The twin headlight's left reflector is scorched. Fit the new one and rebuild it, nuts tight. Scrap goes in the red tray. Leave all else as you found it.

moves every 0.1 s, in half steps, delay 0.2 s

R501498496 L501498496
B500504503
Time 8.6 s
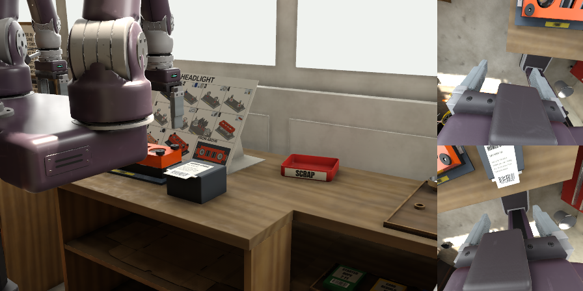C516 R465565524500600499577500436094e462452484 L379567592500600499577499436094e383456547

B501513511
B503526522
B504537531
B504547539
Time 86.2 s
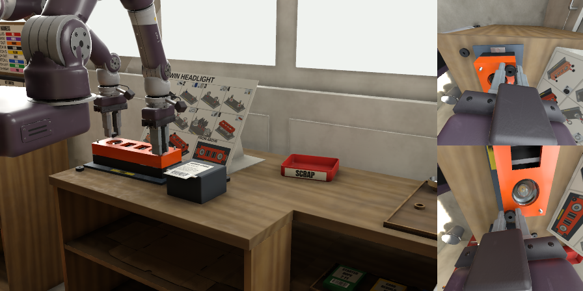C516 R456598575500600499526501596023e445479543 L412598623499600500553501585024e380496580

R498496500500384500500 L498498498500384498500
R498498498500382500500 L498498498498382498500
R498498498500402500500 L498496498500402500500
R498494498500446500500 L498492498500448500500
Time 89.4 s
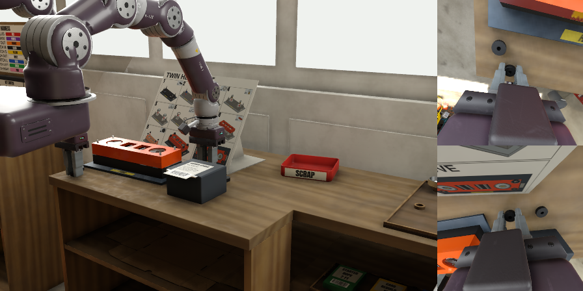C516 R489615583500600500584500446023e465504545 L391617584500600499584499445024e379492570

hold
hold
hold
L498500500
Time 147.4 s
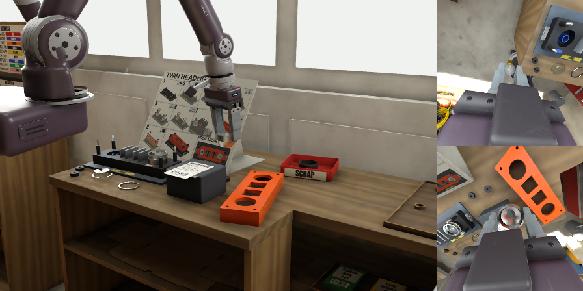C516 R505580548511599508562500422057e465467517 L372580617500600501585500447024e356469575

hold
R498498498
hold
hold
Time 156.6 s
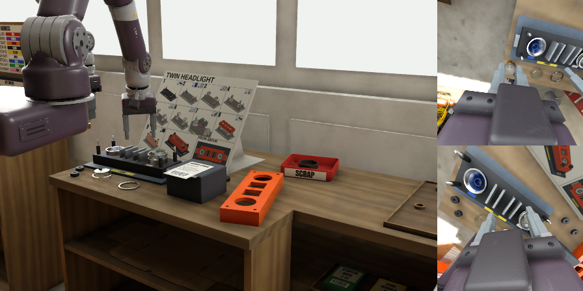C516 R444591591498598521599500510067e438476542 L401581614499600500585501447024e374476572

R593504428492568501500 L548532493
R590504429492566501500 L521536496
R591504427491568502500 L504536499
R591504427493568503500 L496536499500500498500
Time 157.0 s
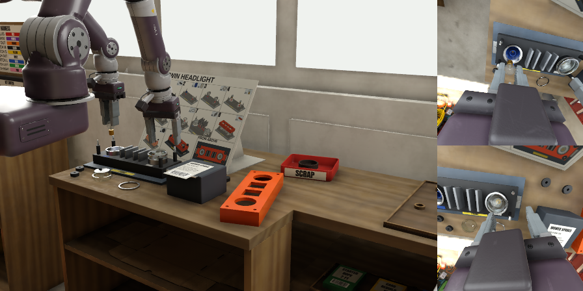C516 R464592576505599514592501461067e448474537 L416588611499600500584501446024e381484572

R591506427493566503500 L498536500
R591508427493568503500 L498532498
R590508429495568505500 L498524498
R590510429497568506500 L498512500
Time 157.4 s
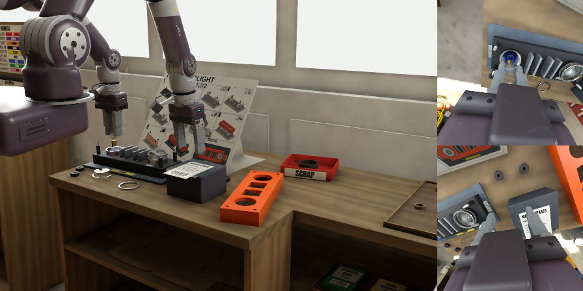C516 R484593561507600506562501422067e461475530 L416596611500600500584500446024e383490574

R588510429497568504500
R586512428497568504500
R584516430497566506500
R579520437499562506500
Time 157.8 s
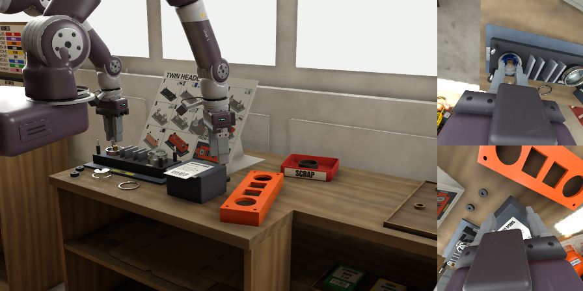C516 R503596547504600501516501401067e473480521 L416598612500600501584500446024e383491574

R567522447499554504500
R541524467500536500500
R517520485500518498500
R503510494
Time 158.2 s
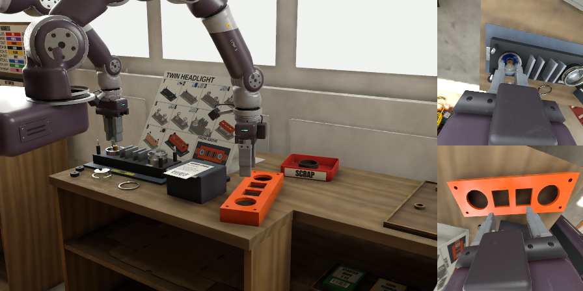C516 R518600536499600500477500403067e482486516 L416598611500600501584500446024e383491574

hold
R498498498500500500500
hold
hold
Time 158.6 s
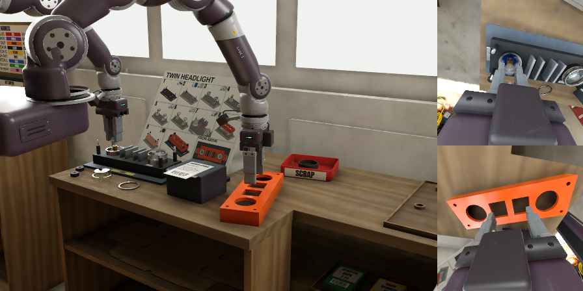C516 R520603534500600500469500405067e484489515 L416598612500600500584500446024e383491574

hold
R496498499
R494498501 L494498499
L494498501
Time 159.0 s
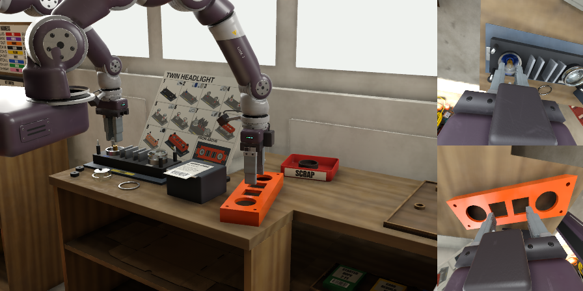C516 R520603534500600500469500405067e484489514 L416598611500600501584500446024e383491574

hold
hold
hold
L498502498
L499506496
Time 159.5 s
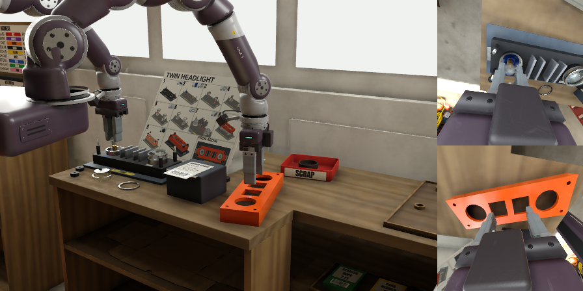C516 R520603534500600500469500405067e484489515 L416598612500600500584500446024e383491575

L497508495
L496508497
L498510500
L498508500
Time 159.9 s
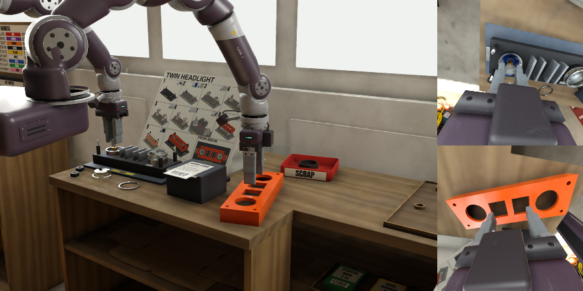C516 R520603534500600500469500405067e484489515 L416600611500600500584500446024e383492575

L498508498
L496510499
L496512499
L498510500
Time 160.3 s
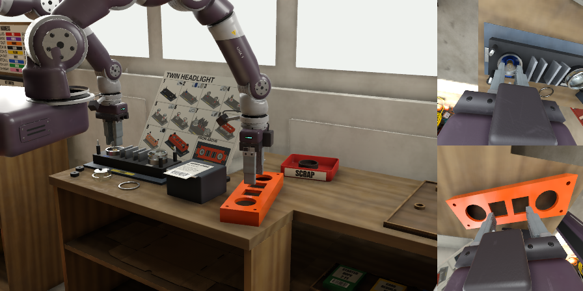C516 R520603534500600500469500405067e484489515 L416603611500600500584500446024e383494575

L498508500
L496504499500500500509
L496502499
hold
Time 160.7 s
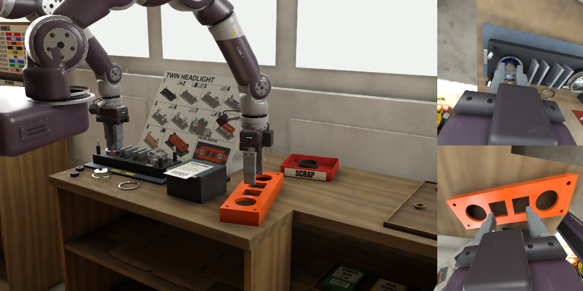C516 R520603534500600500469500405067e484489515 L416604611500600500584500446024e384496575

hold
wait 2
L496502499500524500500
L496502499502550500500
L496502499502560500500
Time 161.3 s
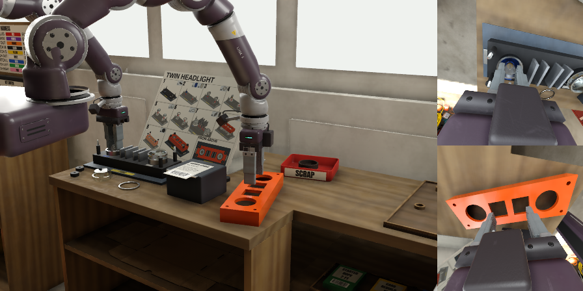C516 R520603534500600500469500405067e484489515 L416604611500600500583500444025e384496575

L496502499500560500500
L496502499500560502500
L496500499502556502500
L496500499502536500500
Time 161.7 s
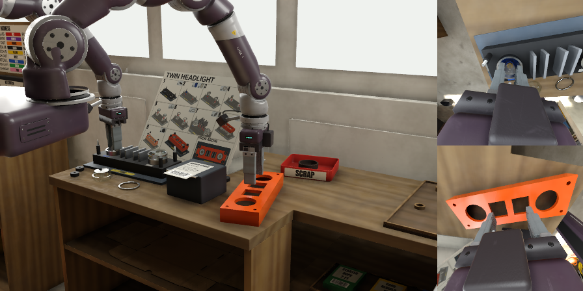C516 R520603534500600500469500405067e484489515 L416605611501600500552499414025e384496576

hold
hold
L496500499500502500500
hold
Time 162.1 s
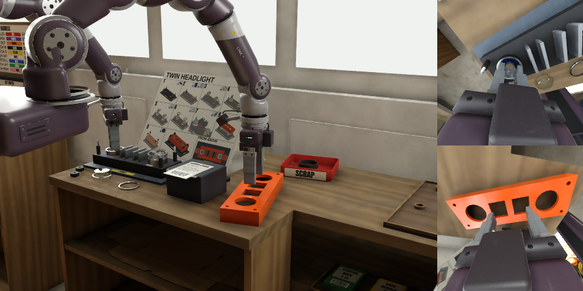C516 R520603534500600500469500405067e484489515 L416605611501600500532500405025e384496575

hold
L496500499502524500500
L496500497502548500500
L496500497500558502500
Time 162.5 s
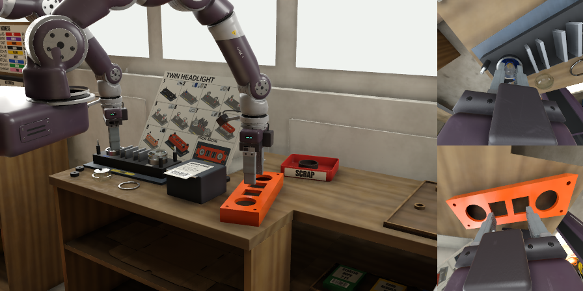C516 R520603534500600500469500405067e484489515 L416605611501600500529500404025e384496575

L496500497500558502500
L496500497502558500500
L496500497502554500500
L498498498500534500500
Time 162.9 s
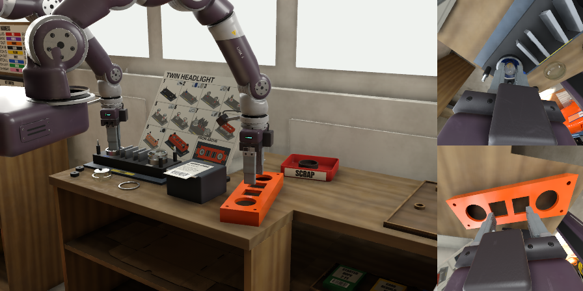C516 R520603534500600500469500405067e484489515 L416605611500600500487500401025e384496575

L498496498
hold
hold
L498496498500500500540
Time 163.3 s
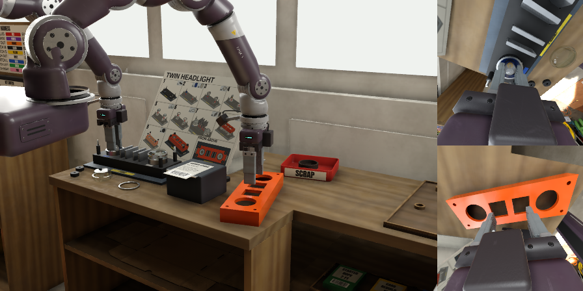C516 R520603534500600500469500405067e484489515 L416605611500600501467501406024e384496575

L498496498500500500540
L498496498500500500540
L498498500498500500515
hold
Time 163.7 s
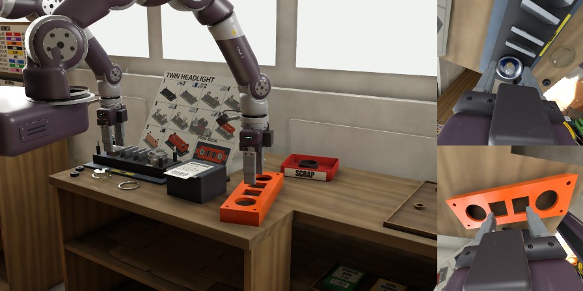C516 R520603534500600500469500405067e484489515 L416605611500600501466501406067e384496575

hold
L496488499
L496472497
L499456496502494498500
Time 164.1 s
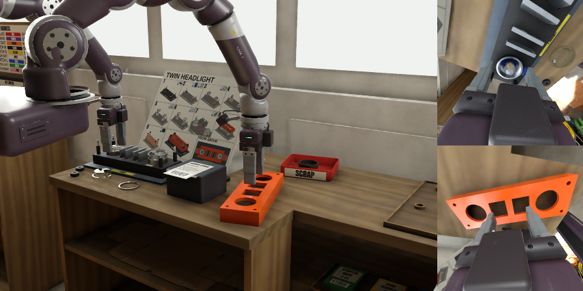C516 R520603534500600500469500405067e484489515 L416604611500600500466500406073e384495575

L497440493500486500500
L494442477500466500500
L492464446498440500500
L490488421498422500500
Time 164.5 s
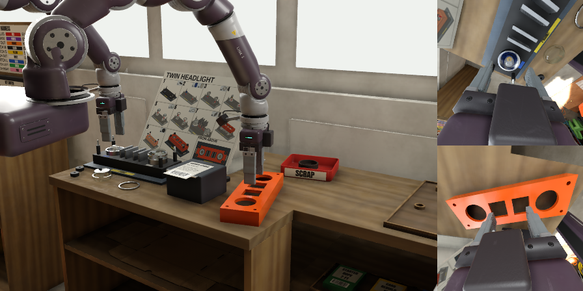C516 R520603534500600500469500405067e484489515 L416593609500600501479501402073e382486572

L488508410498416500500
L488526410498414500500
L489540417498414500500
L491546427496418499500
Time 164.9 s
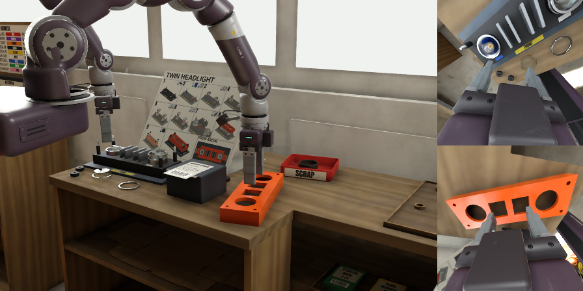C516 R520603534500600500469500405067e484489515 L414594591500600501540501408073e383479564

L492550444496428499500
L492546464498444500500
L495534483500468500500
L497518493500486498500
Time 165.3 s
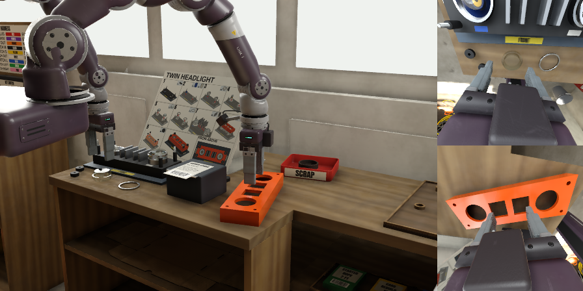C516 R520603534500600500469500405067e484489515 L413605579500600500581500441073e387485560

L498506498
hold
hold
hold
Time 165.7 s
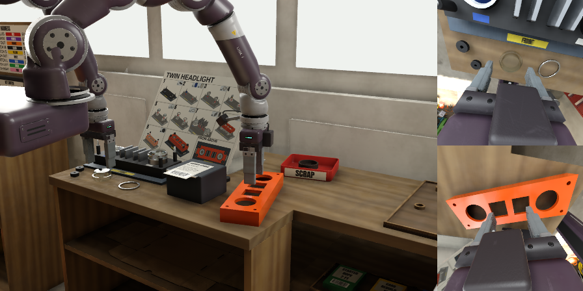C516 R520603534500600500469500405067e484489515 L412607578500600500584500447073e388486560

L498514500498500500500
L498528500
L498534500
L498530500
L498524500
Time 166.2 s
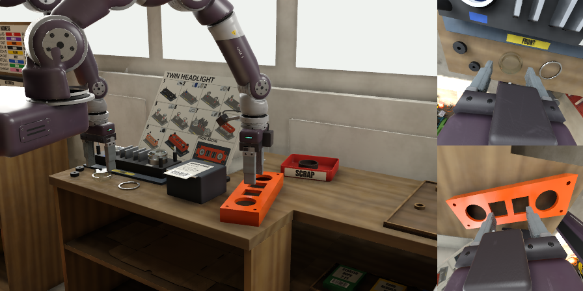C516 R520603534500600500469500405067e484489515 L412612578500600499584500447073e389491561

L498516500
L498508500
hold
hold
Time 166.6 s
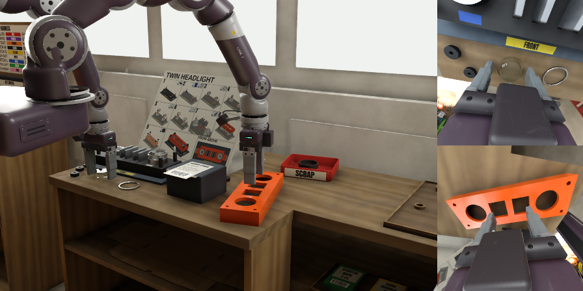C516 R520603534500600500469500405067e484489515 L413617578500600499584499446073e390495562

hold
L498498498500500500460
L498498498500500500460
L498498500500500500460
L496500499500500500490
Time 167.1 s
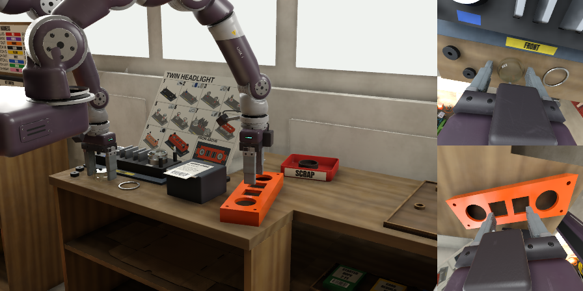C516 R520603534500600500469500405067e484489515 L413617578500600499584500446058e390495562

L496494499500500500490
L498484500500500500490
L499464504
L500438512
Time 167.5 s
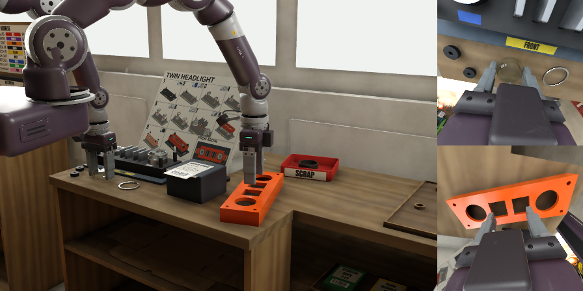C516 R520603534500600500469500405067e484489515 L413616578500600499584500447057e390494562

L500422531
L501416551
L502422567
L505428582
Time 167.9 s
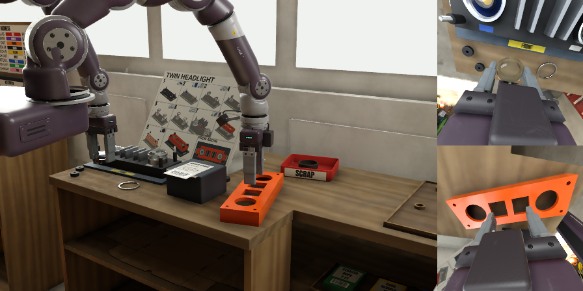C516 R520603534500600500469500405067e484489515 L413600585500600499584499446057e385483563

L508444591
L507464595
L505492584
L502522555
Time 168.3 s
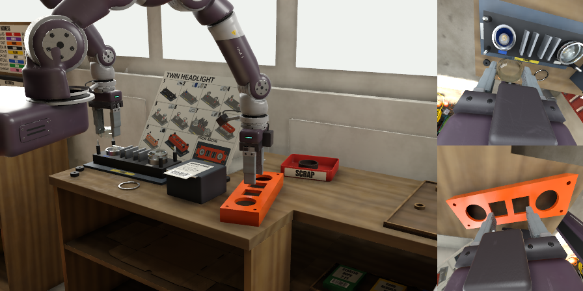C516 R520603534500600500469500405067e484489515 L415589604500600498584499446057e381481569

L501540527
L499542508
L498536500
L498530498
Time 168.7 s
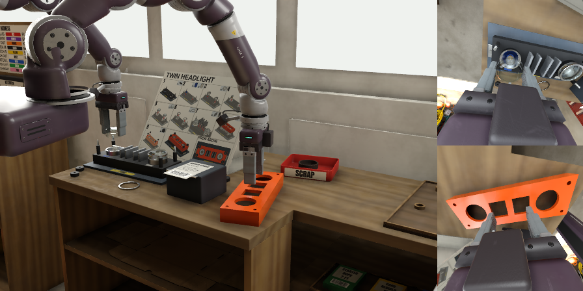C516 R520603534500600500469500405067e484489515 L416596612500600499584500446057e382490574

L496520497
L496508499
hold
L498498498
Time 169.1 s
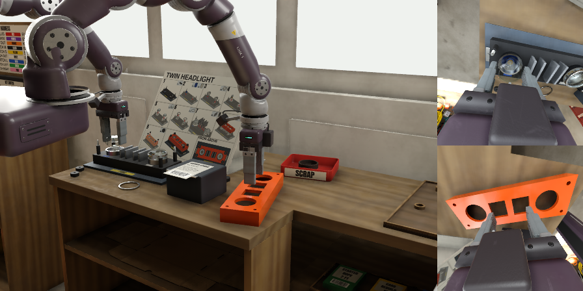C516 R520603534500600500469500405067e484489515 L416600612500600499584500446057e383493575

L498498498
hold
hold
L498502498
L499504496
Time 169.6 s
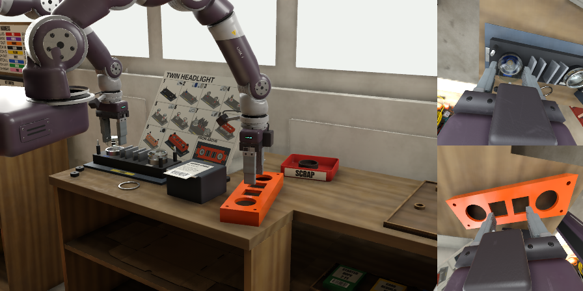C516 R520603534500600500469500405067e484489515 L416600612500600499584500447057e383493575

L499506496
L496506497
L496508499
L498508500
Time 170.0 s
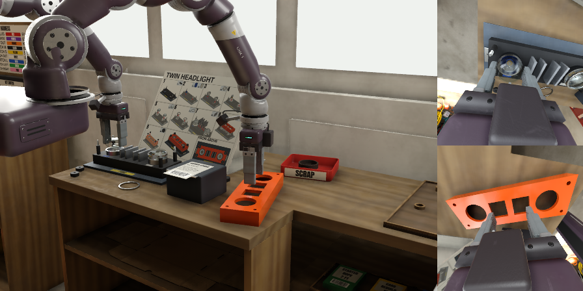C516 R520603534500600500469500405067e484489515 L416602611500600499584500447057e384494575

L498506500
L496506497
L496508497
L498506498
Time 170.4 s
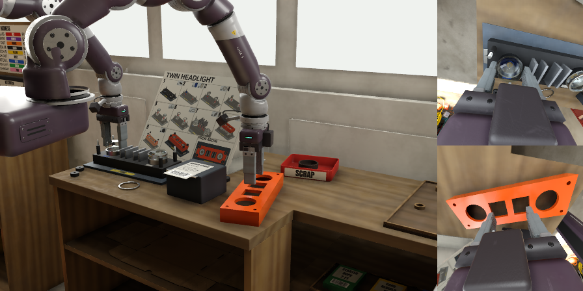C516 R520603534500600500469500405067e484489515 L416604611500600499584500447057e384496575

L498502500
hold
hold
hold
L496500497
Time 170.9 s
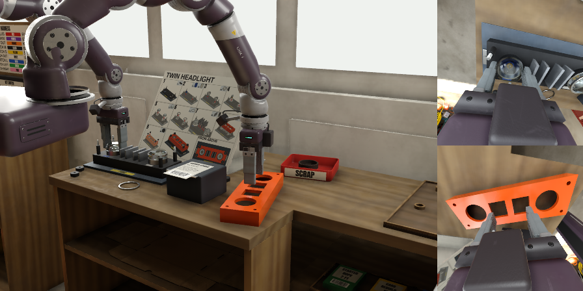C516 R520603534500600500469500405067e484489515 L416605611500600499584500446057e384497576

L496502497
hold
hold
L498498500
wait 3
L496498497500500500515
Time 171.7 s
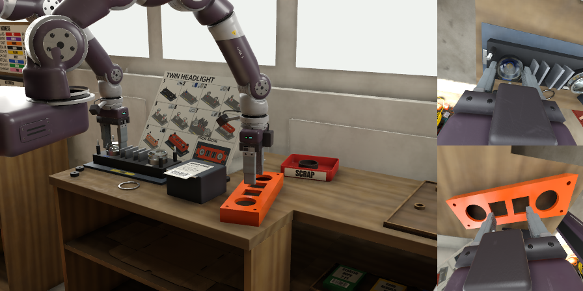C516 R520603534500600500469500405067e484489515 L416605611500600499585500447057e384497576

hold
hold
L498498500
hold
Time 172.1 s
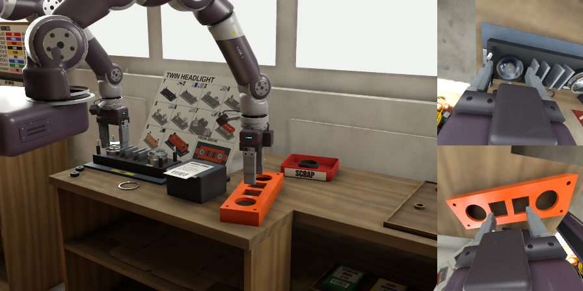C516 R520603534500600500469500405067e484489515 L416605611500600499584500447072e384497576

L498486500
L496468497
L497454495
L499446492
L510456467
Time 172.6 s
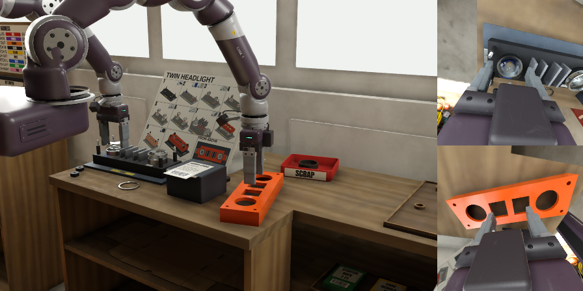C516 R520603534500600500469500405067e484489515 L416601611500600499585500447072e383492575

L524476435
L532496412
L536508403
L534516403
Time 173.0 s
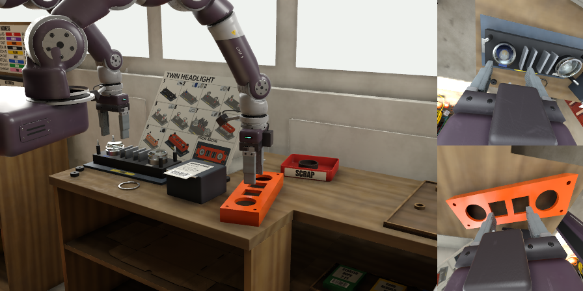C516 R520603534500600500469500405067e484489515 L419594604500600500584500447072e384486570

L534522405
R496496499 L534528405
L534534405
L530538416
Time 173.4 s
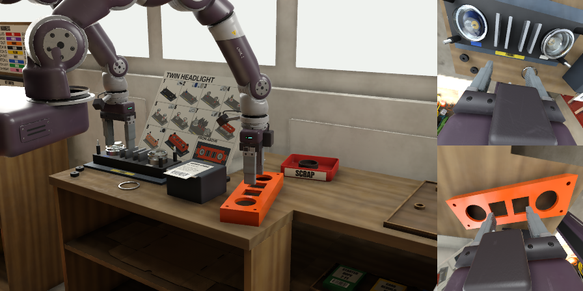C516 R520603534500600500469500405067e484489515 L428598581499600500585500447072e393485556

L526540427
L515538450
L508530477
L501520492
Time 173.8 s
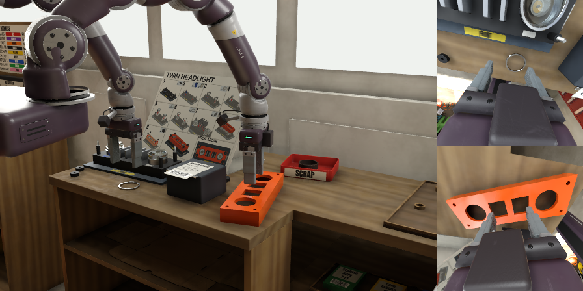C516 R520603534500600500469500405067e484489515 L434606564499600500584501447072e399491548

hold
L496500497500500498500
hold
hold
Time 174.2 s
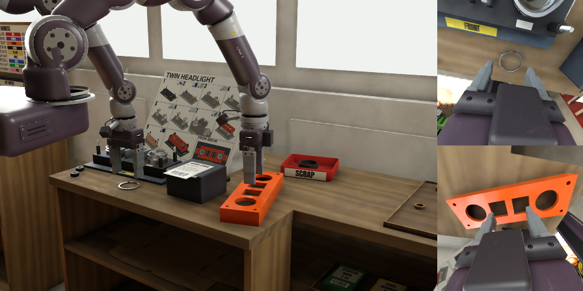C516 R520603534500600500469500405067e484488515 L435610563499600499585500447072e400493548

L500512500
L500526500
L500530500
L500528500
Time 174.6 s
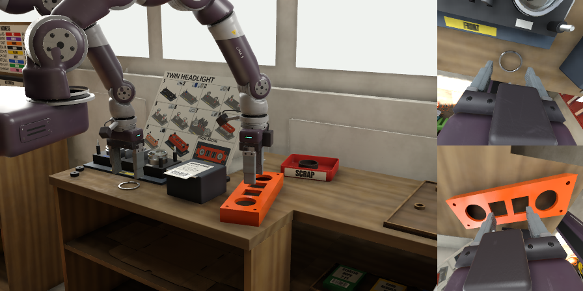C516 R520603534500600500469500405067e484489515 L435612562500600500585500447072e401496548

L498522498
L496514497
L498506500
hold
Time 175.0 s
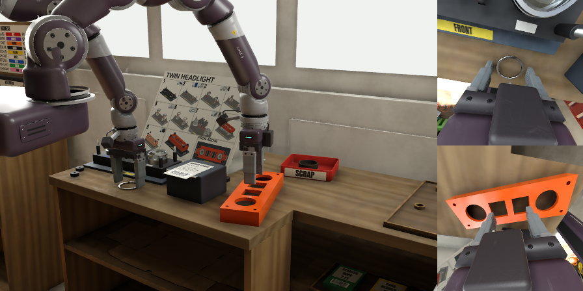C516 R520603534500600500469500405067e484488515 L435618562500600500585500447072e402500548

hold
hold
R498498500500500500469 L496498497500500498460
L496498497500500498460
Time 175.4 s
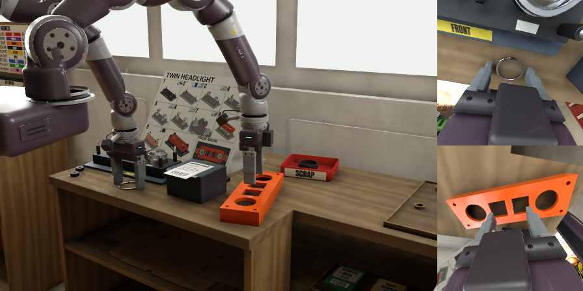C516 R520603534500600500469500405067e484489515 L436618562500600500585500447072e402501549

L498498500500500500460
L498498500500500500490
R498504500 L498494500500500500490
R500518498500502498500 L498484500500500500490
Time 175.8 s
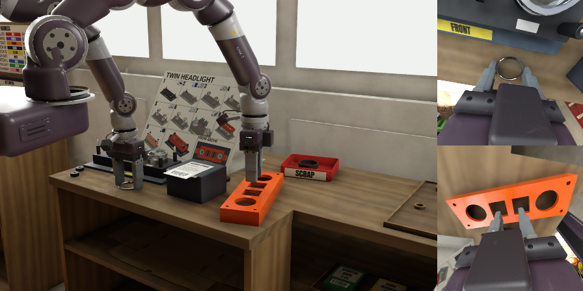C516 R520603534499600500469500405036e484489515 L435618562500600500585500447058e402501549

R500528498 L491470502
R500528498 L480454511
R498524500 L463444526
R496518499 L446442541
